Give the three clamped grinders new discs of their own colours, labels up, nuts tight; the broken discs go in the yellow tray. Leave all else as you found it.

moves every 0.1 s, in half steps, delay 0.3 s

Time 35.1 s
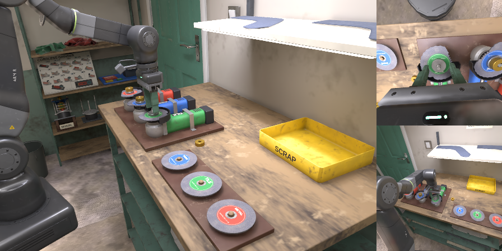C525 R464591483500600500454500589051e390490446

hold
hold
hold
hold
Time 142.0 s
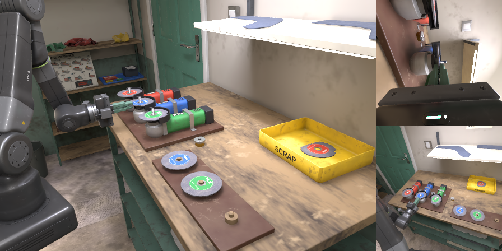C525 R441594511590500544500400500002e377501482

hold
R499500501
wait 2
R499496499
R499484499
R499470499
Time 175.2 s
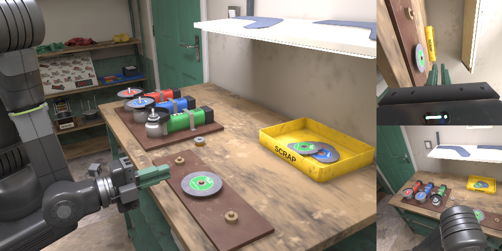C525 R482595395590500543500400500008e418507388

R504516504495500512504
R512534508488500524500
R519552512482500537500
R522562512478500545500
R519552509483500533500
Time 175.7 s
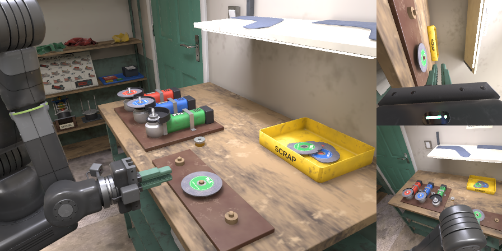C525 R484599396590509543509400504008e417506390

R512534508492500514500
R509522505
R509512505
R512504508
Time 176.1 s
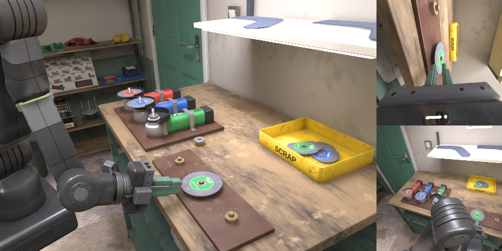C525 R488609398585534541530406515012e417504395

R515500511
R516498509
R517498508
R513492507503500494500
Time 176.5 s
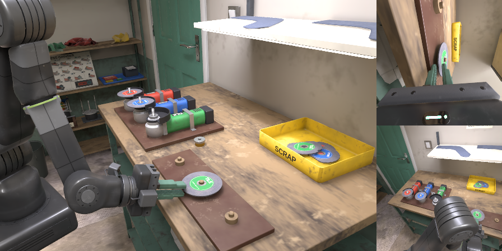C525 R490611399585534541530406515012e420505396

R506486505505500488500
R501484501507500487500
R500484500507500487488
R499490501
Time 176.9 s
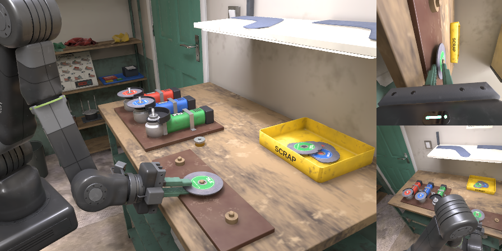C525 R493610400586530541527405513012e422506396

hold
hold
hold
hold
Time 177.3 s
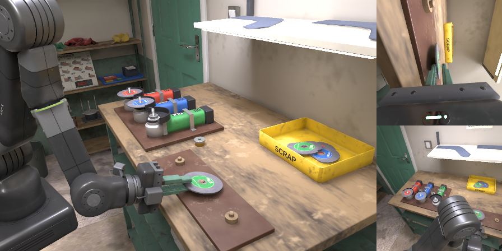C525 R493608400588524542521403510003e423507395

R500484503
R499464504
R493438513
R488418524
R478414545501500496500
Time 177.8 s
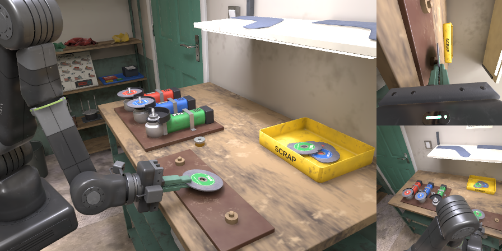C525 R493604401587524542521403510002e420505397

R466424566503500494500
R457450591504500493500
R450472607504500490500
R450490609504500490500
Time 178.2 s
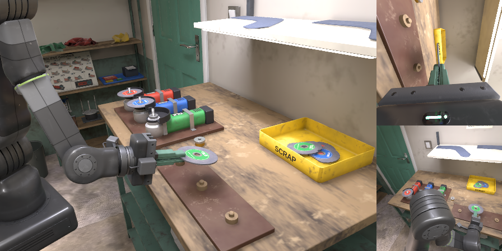C525 R489588409588522542520402509002e405494409

R451494605504498490500
R453498598503498491500
R457498588504500493500
R461498581504500493500
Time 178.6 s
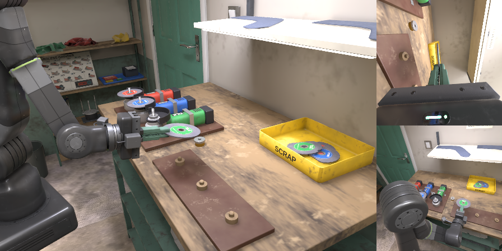C525 R478584432589515543513401506002e399490423

R462498576504500493500
R463498575503498494500
R464498573503498494500
R466496572504500493500
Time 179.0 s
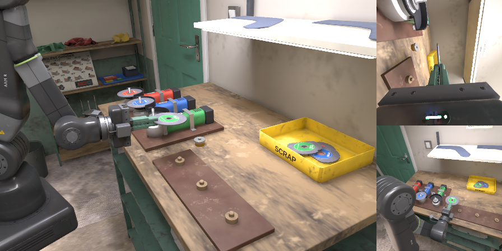C525 R470584449590509543508400504002e396490435

R464498573504500493500
R463500575503500494500
R464504573503500494500
R471510560
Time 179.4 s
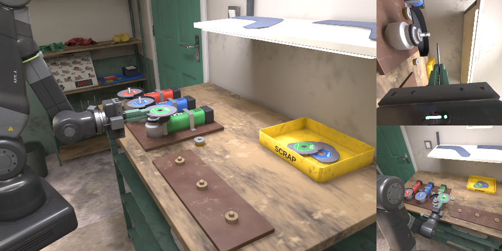C525 R462583465590503543503400501002e393490447

R480516542501498496500
R491512519
R497504506
hold
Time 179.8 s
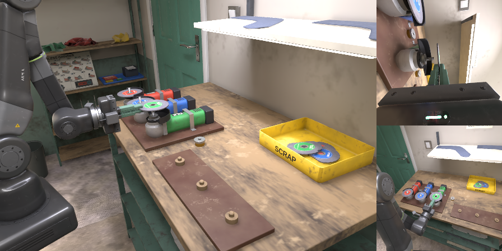C525 R456585478590500543500400500002e391493460

hold
hold
R500504500500500503500
R500508500499500504500
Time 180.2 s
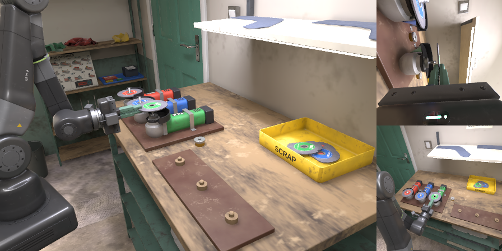C525 R455586478590500544499400500002e391494462

R500510497497500506500
R500510497496500507500
R500510497496500507500
R500510500497500506500
R500512500497500506500
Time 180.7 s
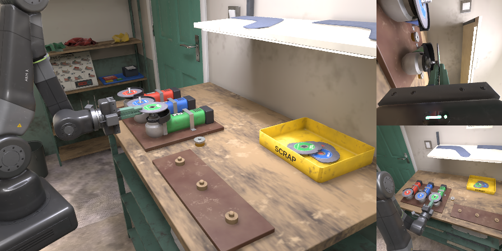C525 R456588478590503544503400502002e391494461

R500512500497500506500
R501512499497500506500
R501510499
R503508500
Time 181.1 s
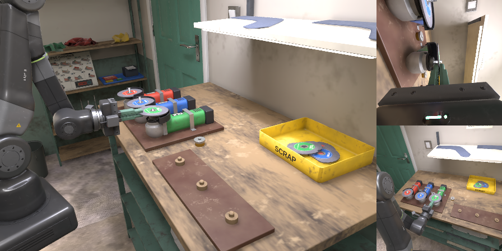C525 R456591478590509544508400504002e390493460

R501508501
R497506500
R494504497499500501500
R493504496
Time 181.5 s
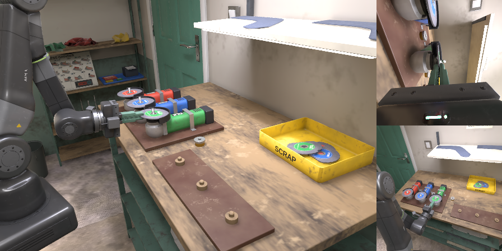C525 R456593478589511544510401505002e392494462

R490504493500500503500
R493506496503500497500
R493506496504500490500
R496506499505500488500
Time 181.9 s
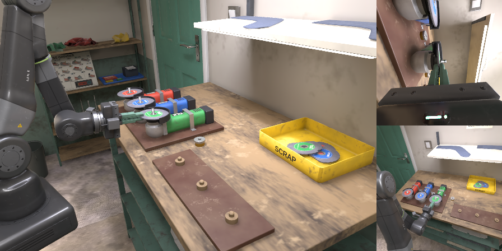C525 R456593478589510543509401505002e393495463

R499506499504500490500
R499504499503500494500
hold
hold
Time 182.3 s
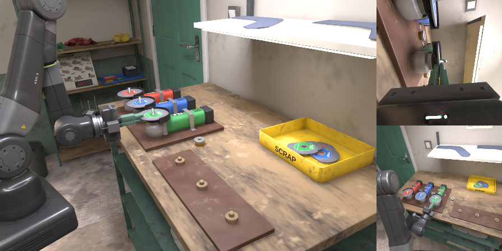C525 R456594478590502543502400501002e401503474

R499498499500500500500
hold
hold
hold
R499500499500500500514
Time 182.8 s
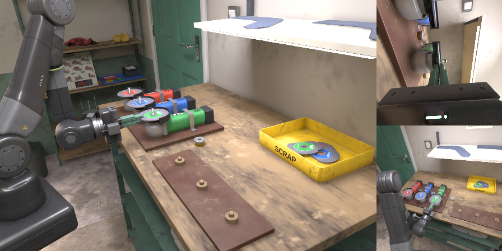C525 R456594478590500543500400500002e402504476

hold
hold
hold
hold
R487500493
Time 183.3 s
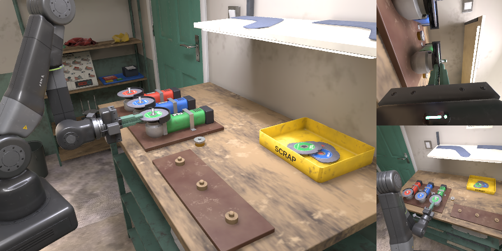C525 R456594478590500543500400500013e402504476

R473498488
R467490486
R471478487
R480464489
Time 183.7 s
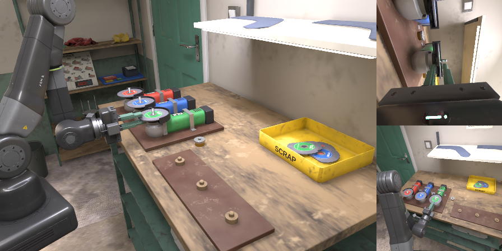C525 R454594477590500543500400500016e401505478

R488450492500500500532
R496444496500500503500
R500446500500498506500
R507450504500494508500
